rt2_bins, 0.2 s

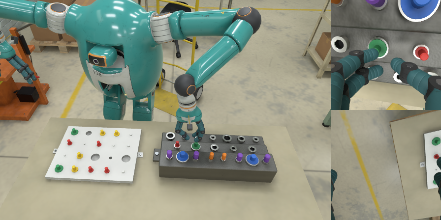R 340 -285 277, 0 0 -100, 0 100 0, 126, tips 0 -75 146, 12 74 147, -12 74 147. L 345 411 114, 4 16 -99, 17 -97 -15, 12, tips 0 15 145, 12 -18 147, -12 -11 145. Base. Camera 960 456 830, -71 -17 -69, -23 97 0

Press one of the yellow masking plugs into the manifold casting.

0 128 128 128 128 128 128 0 128 128 128 128 128 128 128 128 128 127 95 131 127 128 128 219 128 129 129 128 128 128 128 127 129 128 128 128
